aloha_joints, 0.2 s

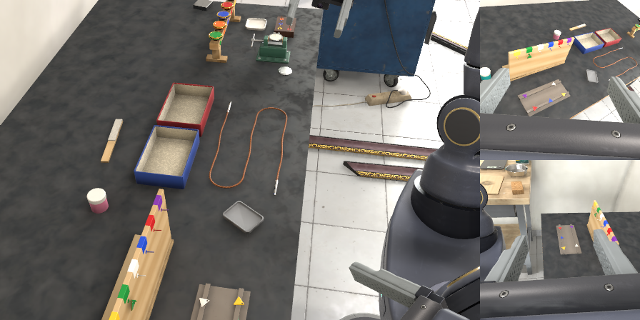R joints 33 2 14 98 50 96 63, 373 -184 1190, 4 95 -30, 99 0 15, 73. L joints 39 -25 -20 108 46 88 91, 281 361 1192, 73 -54 -42, -51 -84 19, 110. Torso joints 474. Camera 293 604 1621, 19 -70 -69, -97 -26 0
[0.672, -0.433, -0.344, 1.876, 0.808, 1.540, 1.584, 1.00, 0.572, 0.039, 0.252, 1.703, 0.867, 1.675, 1.100, 0.66, 0.474]

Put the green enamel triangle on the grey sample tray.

[0.672, -0.432, -0.345, 1.874, 0.808, 1.541, 1.584, 1.00, 0.497, 0.008, 0.310, 1.779, 0.783, 1.458, 1.085, 0.30, 0.474]
